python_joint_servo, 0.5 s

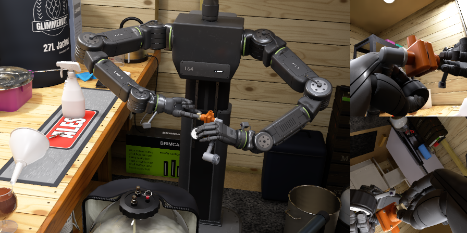R joints 94 44 -114 104 2 43 -37, 459 10 1089, 36 93 2, -86 34 -38, 2, tips 14 32 104, 20 49 105, 3 44 105, -8 35 47, -18 35 43. L joints 65 46 -93 91 -148 -42 -113, 508 28 1051, -5 -95 -32, -50 31 -81, 13, tips 17 -24 104, 16 -51 106, 3 -49 104, -10 -46 102, -23 -47 92. Torso joints 779. Camera 1878 141 1762, -89 -13 -43, -16 99 3
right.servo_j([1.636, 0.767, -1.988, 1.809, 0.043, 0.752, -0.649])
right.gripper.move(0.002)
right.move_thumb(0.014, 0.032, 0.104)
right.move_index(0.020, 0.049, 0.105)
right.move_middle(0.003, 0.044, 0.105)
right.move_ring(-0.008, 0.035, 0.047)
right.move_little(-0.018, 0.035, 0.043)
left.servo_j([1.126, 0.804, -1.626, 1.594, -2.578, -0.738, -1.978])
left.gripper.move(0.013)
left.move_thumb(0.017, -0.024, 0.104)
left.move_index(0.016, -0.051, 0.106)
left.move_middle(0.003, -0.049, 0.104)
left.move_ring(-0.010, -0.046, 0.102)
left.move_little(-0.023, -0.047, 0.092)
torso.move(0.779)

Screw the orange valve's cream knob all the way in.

right.servo_j([1.635, 0.765, -1.987, 1.807, 0.046, 0.754, -0.647])
right.gripper.move(0.020)
right.move_thumb(0.013, 0.023, 0.104)
right.move_index(0.020, 0.057, 0.105)
right.move_middle(0.002, 0.054, 0.105)
right.move_ring(-0.008, 0.034, 0.052)
right.move_little(-0.018, 0.034, 0.047)
left.servo_j([1.127, 0.805, -1.626, 1.597, -2.577, -0.734, -1.980])
left.gripper.move(0.001)
left.move_thumb(0.016, -0.058, 0.087)
left.move_index(0.017, -0.029, 0.095)
left.move_middle(0.003, -0.050, 0.105)
left.move_ring(-0.009, -0.040, 0.099)
left.move_little(-0.023, -0.048, 0.092)
